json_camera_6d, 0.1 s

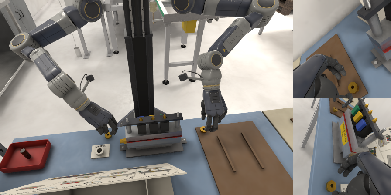R -159 125 714, 4 72 69, 93 23 -30, 39, tips 15 20 124, 23 74 126, 6 74 125, -10 40 66, -21 39 60. L 233 98 703, 4 73 69, -11 -68 73, 40, tips 15 -19 124, 23 -74 125, 6 -74 126, -10 -40 66, -21 -39 60. Base. Camera 1483, -4 -72 -69
{"right": {"position": [-0.159, 0.125, 0.714], "rotation": [0.375, -0.650, 0.661, 0.926, 0.229, -0.300], "gripper": 0.039, "thumb": [0.015, 0.020, 0.124], "index": [0.023, 0.074, 0.126], "middle": [0.006, 0.074, 0.125], "ring": [-0.010, 0.040, 0.066], "little": [-0.021, 0.039, 0.060]}, "left": {"position": [0.233, 0.098, 0.703], "rotation": [-0.993, 0.104, -0.047, -0.106, -0.679, 0.727], "gripper": 0.040, "thumb": [0.015, -0.019, 0.124], "index": [0.023, -0.074, 0.125], "middle": [0.006, -0.074, 0.126], "ring": [-0.010, -0.040, 0.066], "little": [-0.021, -0.039, 0.060]}, "base": [0.000, 0.000, 0.000]}

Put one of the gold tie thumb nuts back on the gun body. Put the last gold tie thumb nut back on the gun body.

{"right": {"position": [-0.159, 0.128, 0.717], "rotation": [0.375, -0.650, 0.661, 0.926, 0.228, -0.301], "gripper": 0.039, "thumb": [0.015, 0.020, 0.125], "index": [0.023, 0.074, 0.126], "middle": [0.006, 0.074, 0.125], "ring": [-0.010, 0.040, 0.067], "little": [-0.021, 0.040, 0.059]}, "left": {"position": [0.233, 0.101, 0.707], "rotation": [-0.993, 0.107, -0.050, -0.110, -0.681, 0.724], "gripper": 0.040, "thumb": [0.015, -0.019, 0.124], "index": [0.023, -0.074, 0.125], "middle": [0.006, -0.074, 0.126], "ring": [-0.010, -0.040, 0.066], "little": [-0.021, -0.039, 0.060]}, "base": [0.000, 0.000, 0.000]}
